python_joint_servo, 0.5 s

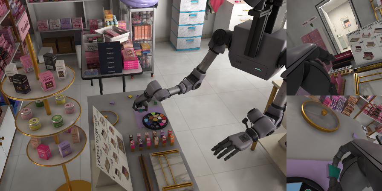R joints 16 15 84 -13 -84 61, 513 -448 40, -4 9 -99, 45 -89 -10, 11, tips 14 28 108, 22 63 110, 5 45 64, -12 42 56, -28 39 52. L joints 10 0 120 22 -65 -4, 571 188 222, 43 -33 -84, -86 13 -49, 96, tips 15 12 123, 26 -105 124, 5 -106 125, -16 -106 122, -40 -102 103. Torso joints 504. Base. Camera 1370 534 1102, -54 -61 -58, -75 66 0
right.servo_j([0.272, 0.254, 1.465, -0.224, -1.471, 1.060])
right.gripper.move(0.011)
right.move_thumb(0.014, 0.028, 0.108)
right.move_index(0.022, 0.063, 0.110)
right.move_middle(0.005, 0.045, 0.064)
right.move_ring(-0.012, 0.042, 0.056)
right.move_little(-0.028, 0.039, 0.052)
left.servo_j([0.175, 0.000, 2.094, 0.391, -1.137, -0.069])
left.gripper.move(0.096)
left.move_thumb(0.015, 0.012, 0.123)
left.move_index(0.026, -0.105, 0.124)
left.move_middle(0.005, -0.106, 0.125)
left.move_ring(-0.016, -0.106, 0.122)
left.move_little(-0.040, -0.102, 0.103)
torso.move(0.504)
base.move(0.000, 0.000, 0.000)

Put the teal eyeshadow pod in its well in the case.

right.servo_j([0.309, 0.119, 1.416, -0.369, -1.566, 1.190])
right.gripper.move(0.000)
right.move_thumb(0.015, 0.033, 0.107)
right.move_index(0.022, 0.057, 0.107)
right.move_ring(-0.011, 0.041, 0.056)
right.move_little(-0.027, 0.040, 0.051)
left.servo_j([0.175, 0.001, 2.094, 0.393, -1.137, -0.068])
